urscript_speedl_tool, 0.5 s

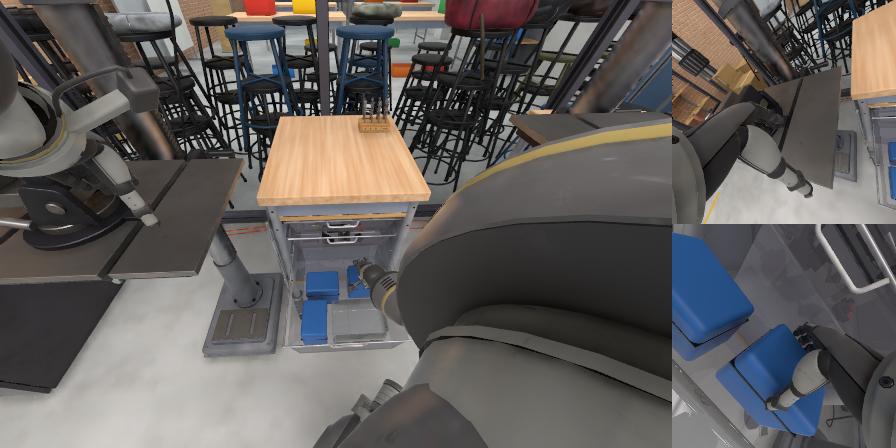R 99 798 444, 8 100 1, -25 1 97, 81, tips 6 1 104, 18 110 90, 2 100 101, -13 97 98, -26 106 69. L -246 185 212, 3 100 9, 70 4 -71, 81, tips 13 10 103, 18 -89 104, 3 -90 105, -11 -90 102, -24 -88 86. Head -48 47. Camera 1258, 0 73 68, 100 0 0

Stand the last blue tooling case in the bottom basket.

speedl(in_tool([0.004, 0.000, 0.042, 0.00, 0.00, -0.01]), a=5) # right
rq_move(15) # right
set_thumb([0.000, 0.000, 0.000]) # right
set_index([0.000, 0.000, 0.000]) # right
set_middle([0.000, 0.000, 0.000]) # right
set_ring([0.000, 0.000, 0.000]) # right
set_little([0.000, 0.000, 0.000]) # right
speedl(in_tool([0.000, 0.000, 0.000, 0.00, 0.00, 0.00]), a=5) # left
rq_move(0) # left
set_thumb([0.000, 0.000, 0.000]) # left
set_index([0.000, 0.000, 0.000]) # left
set_middle([0.000, 0.000, 0.000]) # left
set_ring([0.000, 0.000, 0.000]) # left
set_little([0.000, 0.000, 0.000]) # left
set_head([0.00, 0.00])
